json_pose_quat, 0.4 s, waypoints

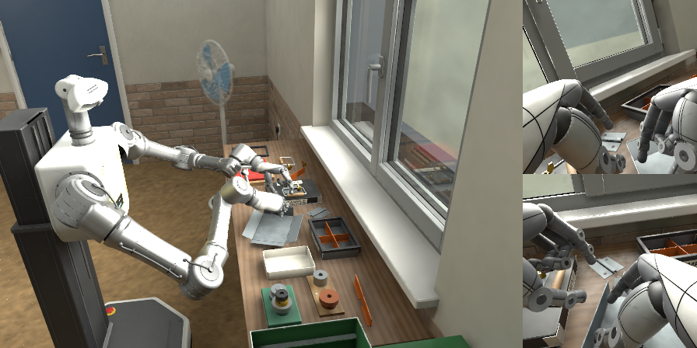R 657 104 39, 24 60 -77, 93 -37 0, 24, tips 14 23 134, 16 79 135, 7 47 80, -11 43 71. L 691 131 85, 31 -47 -83, -84 28 -47, 24, tips 14 -23 134, 16 -79 136, 7 -47 80, -11 -44 72. Base. Camera 471 -1196 837, 9 89 -44, 99 -12 -4
{"right": {"position": [0.657, 0.104, 0.039], "rotation": [0.191, -0.778, -0.527, -0.282], "gripper": 0.024, "thumb": [0.014, 0.023, 0.134], "index": [0.016, 0.079, 0.135], "middle": [0.007, 0.047, 0.080], "ring": [-0.011, 0.043, 0.071]}, "left": {"position": [0.691, 0.131, 0.085], "rotation": [0.001, 0.521, -0.801, 0.294], "gripper": 0.024, "thumb": [0.014, -0.023, 0.134], "index": [0.016, -0.079, 0.136], "middle": [0.007, -0.047, 0.080], "ring": [-0.011, -0.044, 0.072]}, "base": [0.000, 0.000, 0.000]}

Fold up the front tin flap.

{"right": {"position": [0.651, 0.093, 0.071], "rotation": [0.196, -0.723, -0.610, -0.257], "thumb": [0.014, 0.022, 0.134], "index": [0.017, 0.078, 0.136]}, "left": {"position": [0.666, 0.127, 0.097], "rotation": [-0.031, 0.451, -0.840, 0.300], "gripper": 0.023, "ring": [-0.011, -0.044, 0.071]}}
